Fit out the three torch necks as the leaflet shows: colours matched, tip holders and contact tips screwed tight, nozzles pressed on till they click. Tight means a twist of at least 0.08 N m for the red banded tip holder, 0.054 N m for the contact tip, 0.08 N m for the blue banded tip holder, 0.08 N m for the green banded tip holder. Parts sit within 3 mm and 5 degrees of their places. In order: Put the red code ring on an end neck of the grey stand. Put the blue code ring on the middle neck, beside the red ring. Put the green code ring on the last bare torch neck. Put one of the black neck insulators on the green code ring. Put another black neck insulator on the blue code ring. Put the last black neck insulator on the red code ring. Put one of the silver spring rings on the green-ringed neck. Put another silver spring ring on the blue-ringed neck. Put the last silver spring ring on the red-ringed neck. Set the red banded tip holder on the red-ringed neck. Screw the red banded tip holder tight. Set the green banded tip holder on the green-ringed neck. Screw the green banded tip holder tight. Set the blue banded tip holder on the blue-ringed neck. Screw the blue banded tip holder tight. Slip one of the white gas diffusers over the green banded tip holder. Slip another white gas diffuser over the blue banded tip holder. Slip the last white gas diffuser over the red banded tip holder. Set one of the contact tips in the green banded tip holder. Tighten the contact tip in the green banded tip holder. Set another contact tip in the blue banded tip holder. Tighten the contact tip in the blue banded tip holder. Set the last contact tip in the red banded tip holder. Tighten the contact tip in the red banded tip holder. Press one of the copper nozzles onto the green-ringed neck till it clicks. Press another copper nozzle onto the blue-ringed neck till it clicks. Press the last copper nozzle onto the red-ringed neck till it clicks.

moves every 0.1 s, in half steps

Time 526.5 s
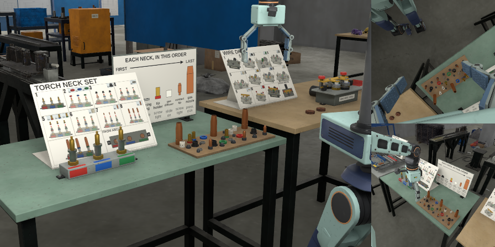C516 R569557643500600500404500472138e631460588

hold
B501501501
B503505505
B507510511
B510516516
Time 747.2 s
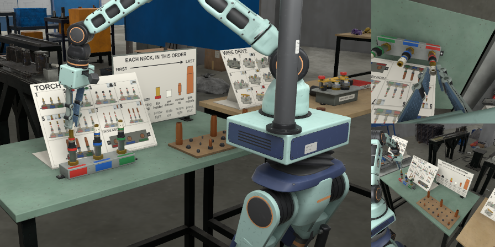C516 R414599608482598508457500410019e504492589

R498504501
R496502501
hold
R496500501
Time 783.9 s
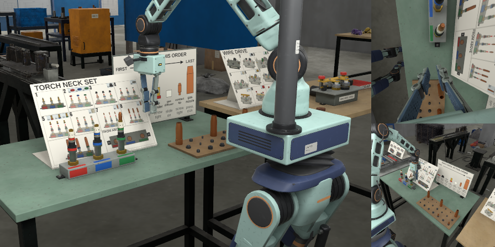C516 R475599651499600500417499556021e523476600

R613530558499444498500
R613530558501444498500
R613530558502444499500
R615532558500444500500
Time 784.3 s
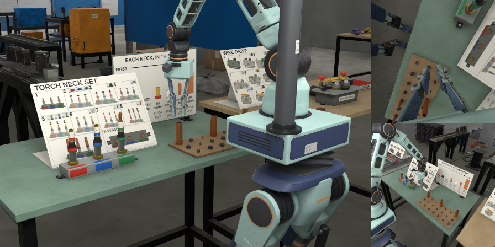C516 R500605663499600500401499517021e533473611

R615534558499444498500
R613534556499444498500
R613534556500444500500
R613534558500444500500
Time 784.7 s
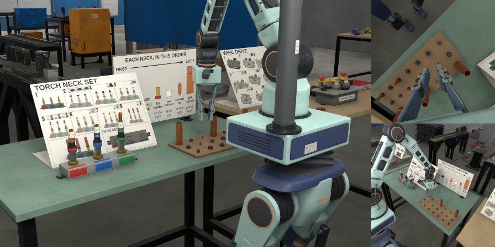C516 R524613676499600499403499475021e543475624

R613536558502444499500
R610536555502444499500
R610536553501448498500
R598534548501460498500
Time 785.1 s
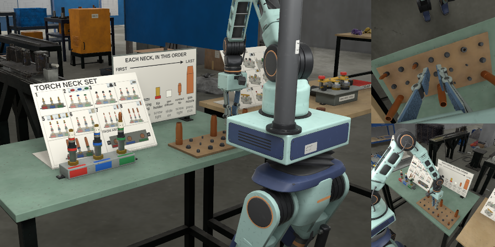C516 R548620688500600500421499438021e557480638

R573528537502474499500
R542518521500488500500
R522508510
R507504504
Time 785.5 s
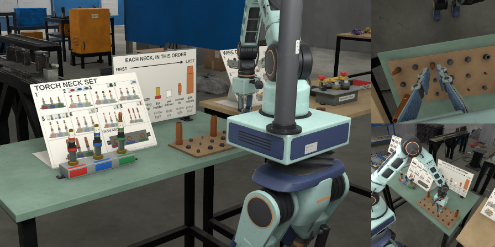C516 R559625693500600499430499429021e563483644

R502502501
hold
R500500500
hold
hold
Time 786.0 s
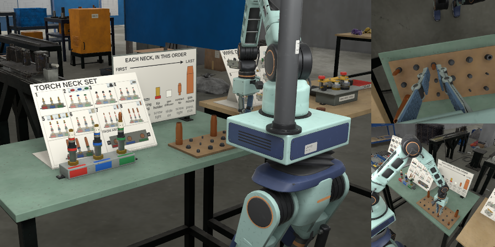C516 R560625694500600500429500429021e563484644

R498508501
R498518499
R498528499
R500534500
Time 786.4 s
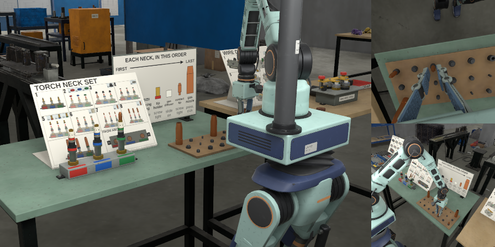C516 R559630693500600500429500429021e563486646

R500528500
R500516500
R500508500
R500506500
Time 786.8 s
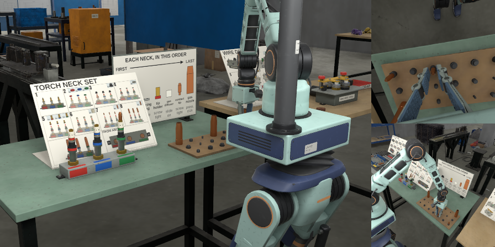C516 R559633693500600500429500429021e563488648

hold
hold
R500498500500500500479
hold
R500500500
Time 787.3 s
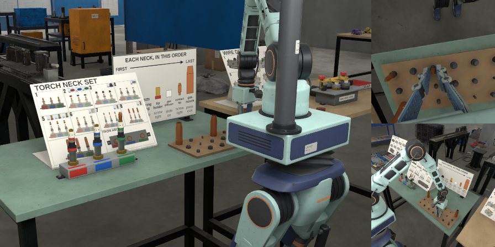C516 R559633693500600500429500429015e563489648

hold
hold
hold
hold
